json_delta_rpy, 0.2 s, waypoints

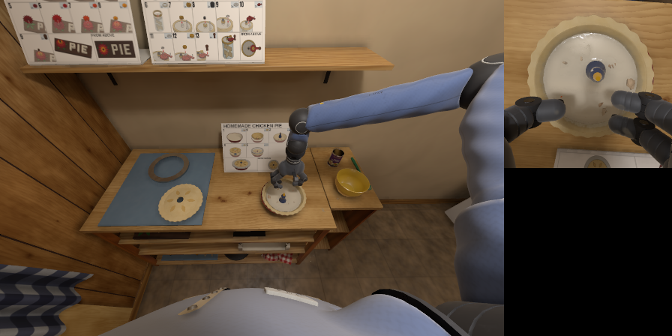R 629 -177 144, 0 -1 -100, -1 100 -1, 48, tips 0 -36 159, 15 34 160, -15 35 161. Base. Head 0 49. Camera 136 -6 837, 66 0 -75, 0 -100 0

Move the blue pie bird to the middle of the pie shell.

{"arm": {"position": {"x": 0.0, "y": -0.1, "z": 0.0}, "thumb": {"thumb_x": 0.0, "thumb_y": -0.4, "thumb_z": 0.3}, "index": {"index_x": 0.0, "index_y": 0.1, "index_z": -0.1}, "middle": {"middle_x": 0.0, "middle_y": 0.1, "middle_z": -0.1}}, "base": {"forward": -0.1, "left": 0.0, "turn_left": 0.0}, "head": {"pan": 0.0, "tilt": -0.1}}
